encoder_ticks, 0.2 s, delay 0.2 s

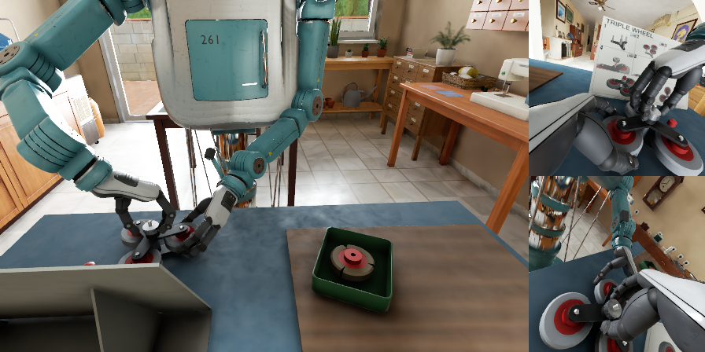R joints 46 42 -64 81 94 -62 -74, 421 -190 71, 1 0 -100, -10 100 0, 37, tips 15 21 124, 24 73 125, 6 73 125. L joints 9 -2 -45 72 -8 -15 80, 405 -128 27, 9 -82 -57, -99 -12 1, 72, tips 15 -5 124, 24 -91 126, 6 -92 125. Torso joints 414. Base. Camera 904 -17 437, -87 12 -48, 14 99 -1
2567,2529,1322,2973,3120,1344,1201,37,15,21,124,24,73,125,6,73,125,2151,2028,1538,2865,1953,1875,2961,72,15,-5,124,24,-91,126,6,-92,125,414,0,0,2048

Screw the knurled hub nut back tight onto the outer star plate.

2673,2378,1267,2749,3143,1057,786,37,15,21,124,24,72,125,6,73,125,2151,2028,1537,2867,1953,1874,2961,57,17,-35,120,23,-77,126,6,-77,124,414,0,0,2048
